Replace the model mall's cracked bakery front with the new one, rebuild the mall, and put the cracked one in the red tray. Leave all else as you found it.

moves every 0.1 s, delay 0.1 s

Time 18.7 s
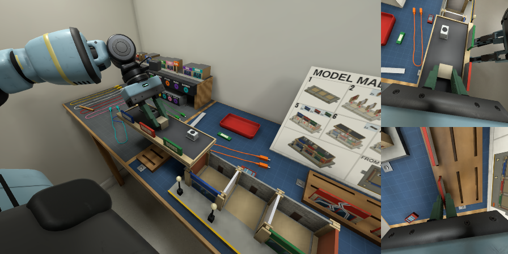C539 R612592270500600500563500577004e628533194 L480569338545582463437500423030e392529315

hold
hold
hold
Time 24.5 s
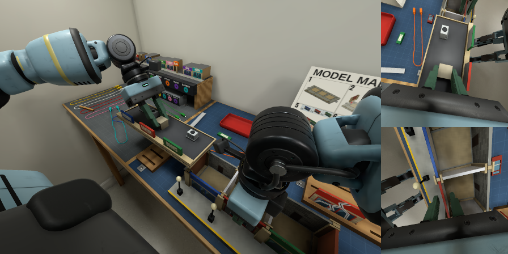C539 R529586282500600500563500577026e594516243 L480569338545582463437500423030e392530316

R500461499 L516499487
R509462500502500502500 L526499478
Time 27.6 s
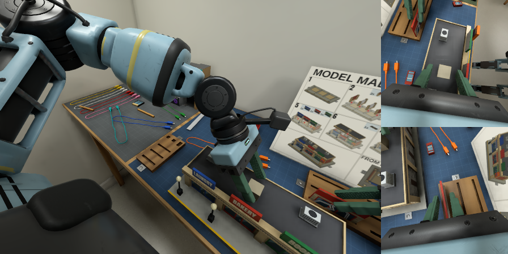C539 R588591290456582537564500577026e629545194 L537571291544582464437500423078e439507324

L479470514e471500498
L465483523e459510500
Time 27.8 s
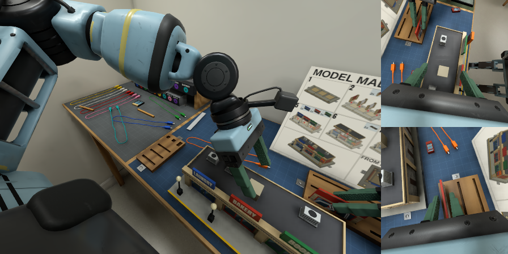C539 R588591290456582537564500577011e629545195 L535565293544582464437500423080e433506324

L458491528e454515499
L457493528e455516496
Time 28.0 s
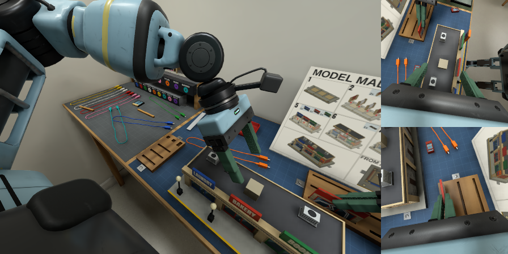C539 R588591290456582537564500577004e629545194 L524561300545582464437500422080e423509323

L457493528e457517494
L457494528e459517492
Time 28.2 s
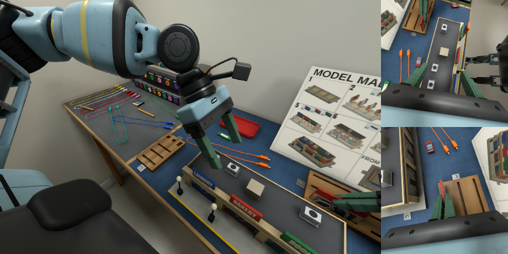C539 R588591290456582537564500577004e629545194 L517560304545582464437500423080e413513322

L457494528e463516490
L458494528e467518490
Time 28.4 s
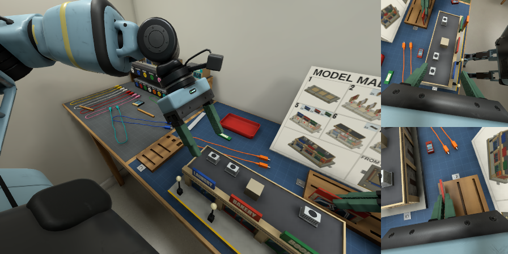C539 R588591290456582537564500577004e629545194 L507559310545582463437500423080e405517320

L461495526
L466495523
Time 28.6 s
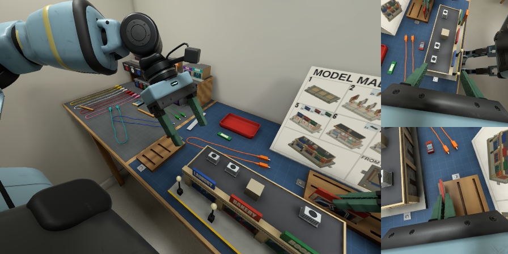C539 R588591290456582537564500577004e629545194 L498557316545581463437500423080e398521317

L476497516
L485498511
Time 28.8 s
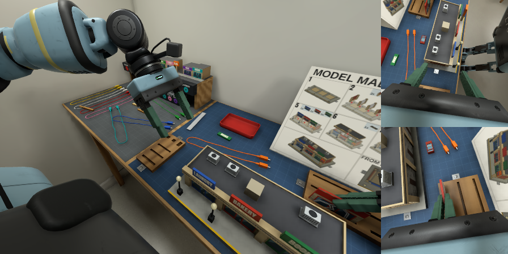C539 R588591290456582537564500577004e629545194 L491556321545581463437500423080e395523316

L493499506
hold
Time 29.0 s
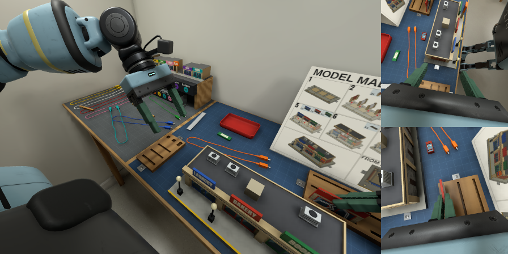C539 R588591290456582537564500577004e629545194 L489556322545582463437500423080e394524315

hold
hold
hold
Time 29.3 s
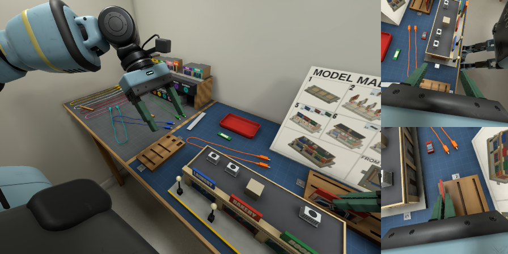C539 R588591290456582537564500577004e629545194 L489556323544582463437500423080e394524315

R500490500
R499479501e500489500
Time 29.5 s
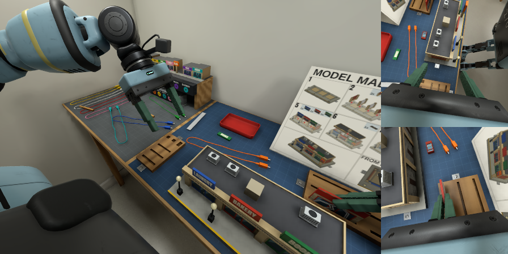C539 R588588290456582537564500577004e629545194 L489556323544582463437500423080e394523315

R494470508502500499500e498485508
R488468518504499497500e496483516
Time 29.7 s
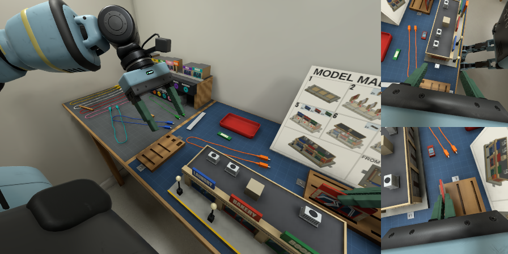C539 R586581292457582538564497577004e629542196 L489556323544582463437500423080e394524316

R481475531507499494500
R475486540509499493500
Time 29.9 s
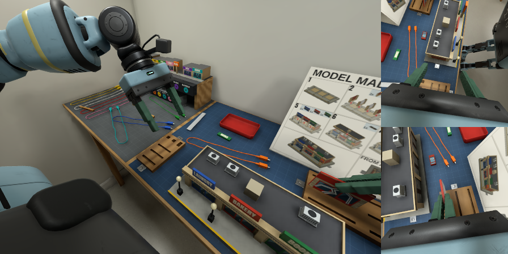C539 R582578300460582542562490578004e628539201 L489557323544582463437500423080e394524316

R472490545511499492500
R472491546511499492500
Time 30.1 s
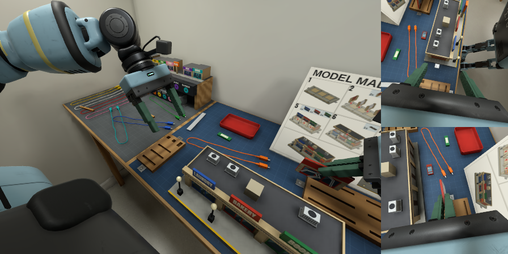C539 R575576310465580548561480577004e625537210 L489557323544582463437500423080e394524315

R473493546511499492500
R476495548511499492500e481493538
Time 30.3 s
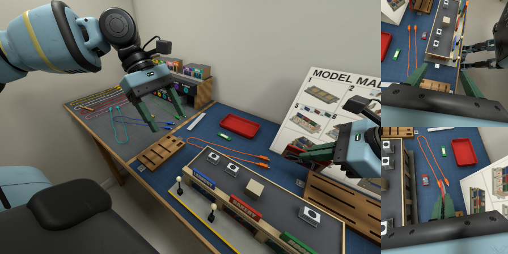C539 R571575317468579553559473576004e621536218 L489556323544582463437500423080e394524315

R479498549510499492500e477493538
R481501550510499492500
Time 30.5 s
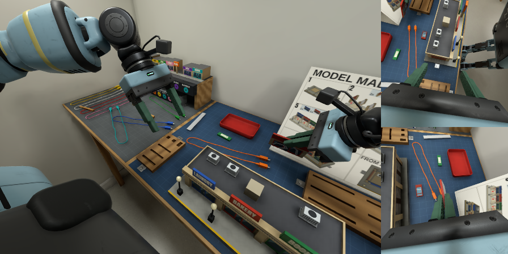C539 R566574328472576558557464574004e616534227 L489556323544582463437500423080e394524315

R483504551509499493500
R486506551509499494500
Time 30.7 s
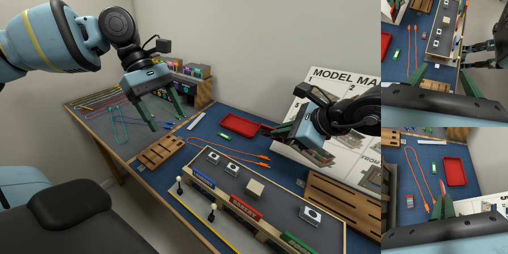C539 R561575342476573564553455572004e610534235 L489556323544582463437500423080e394524315

R488509551508499494500
R490511551508499494500
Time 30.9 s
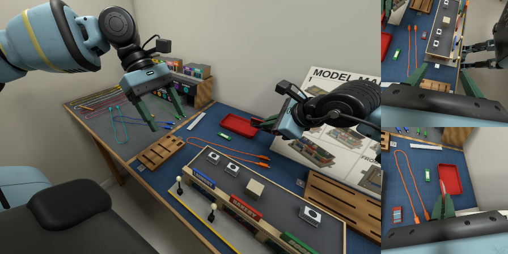C539 R559576350477571567551450570004e603537243 L489556323544582463437500423080e394524315

R490511552508499494500
R491511551508500494500
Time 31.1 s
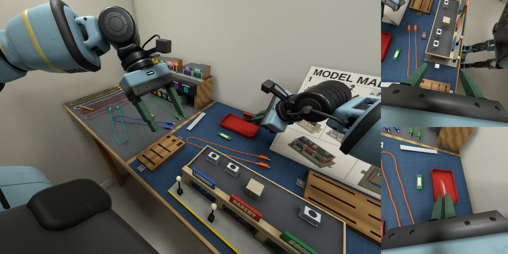C539 R556578361480568571548444568004e594540250 L489556323544582463437500423080e394524315

R491514545507500495500
R493516536506500496500
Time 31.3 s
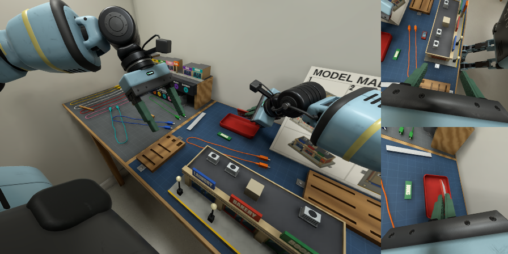C539 R554581371482565574546439565004e584544256 L489556323544582463437500423080e394523315

R497517522
R500516509501500499500
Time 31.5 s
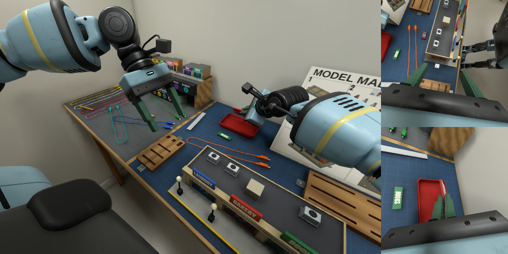C539 R553585377483563576545436563004e577547259 L489556323544582463437500423080e394523315

R502510502
hold
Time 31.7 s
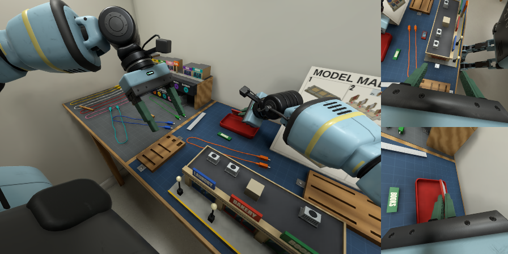C539 R553587377483563576544436563004e576549260 L489556323544582463437500423080e394524315

hold
hold
hold
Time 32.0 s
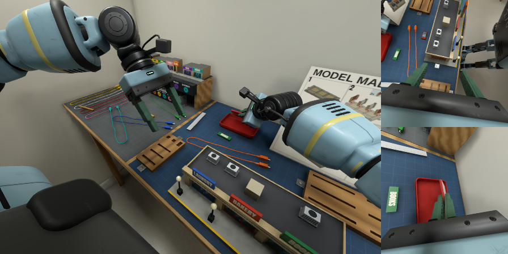C539 R553587377483563576544436563004e576549260 L489556323544582463437500423080e394524315

R498501498501503500500
R496504496501505500500
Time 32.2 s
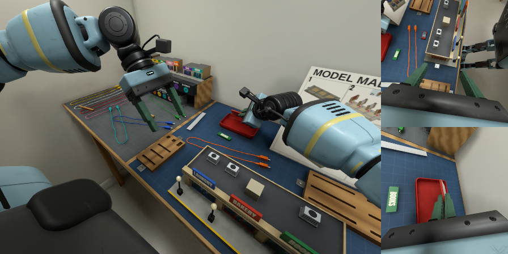C539 R552588377485562577546436561004e577548259 L489556323544582463437500423080e394524315

R496508495500504500500
R498512497500502500500
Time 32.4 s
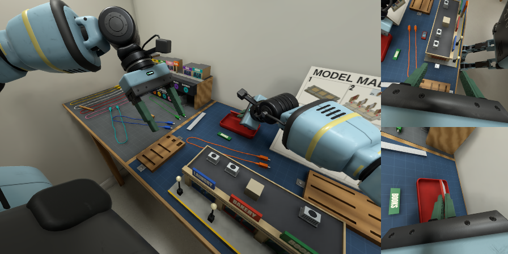C539 R552590376487563577547436560004e578548259 L489556323544582463437500423080e394524315

R499513499500501500500
R500510500
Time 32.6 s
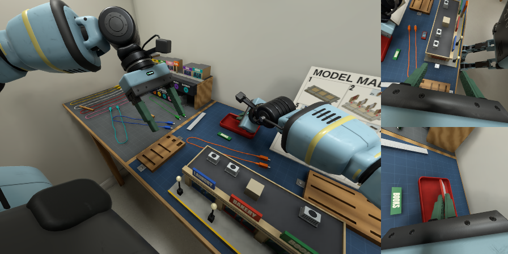C539 R552593376488563577548436560004e578549259 L489556323544582463437500423080e394524315

hold
R500502499500500500520
